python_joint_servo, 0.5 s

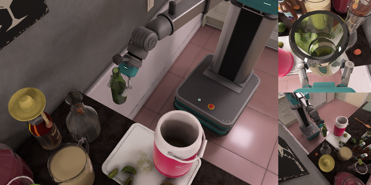R joints 8 116 163 11 -39 -15, 956 -107 252, 79 0 -61, 2 -100 2, 52. Torso joints 792. Camera 1318 287 980, -45 -37 -82, -62 79 -1
arm.servo_j([0.143, 0.116, 0.163, 0.187, -0.676, -0.260])
arm.gripper.move(0.052)
torso.move(0.792)

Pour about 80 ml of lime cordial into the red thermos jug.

arm.servo_j([0.036, 0.115, 0.161, -0.078, -0.688, -0.254])
arm.gripper.move(0.042)
